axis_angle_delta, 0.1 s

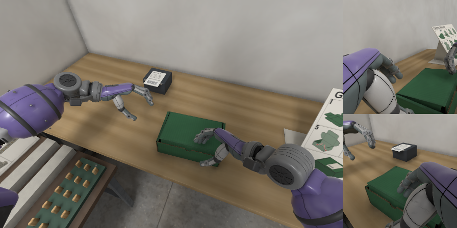R 389 -14 128, -15 61 -78, 94 34 8, 59, tips 15 10 125, 21 84 125, 4 84 126, -13 85 122. L 475 207 167, -6 -63 -78, -71 57 -41, 60, tips 15 -9 124, 21 -85 126, 4 -85 125, -13 -85 122. Base. Camera 145 19 570, 63 16 -76, 24 -97 0

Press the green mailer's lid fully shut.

right position: 0.0 0.1 0.1; rotation: -0.11 -0.43 0.90 0.3; gripper: 6.0; thumb: 0.1 0.0 0.0; index: 0.0 0.0 0.0; ring: 0.0 0.0 0.0
left position: 0.0 -0.1 0.0; rotation: -0.34 0.93 -0.15 0.1; gripper: 6.1; thumb: 0.0 0.0 0.1; index: 0.0 0.0 0.0; middle: 0.0 -0.1 0.0; ring: 0.0 0.0 0.0
base: 0.0 0.0 0.0
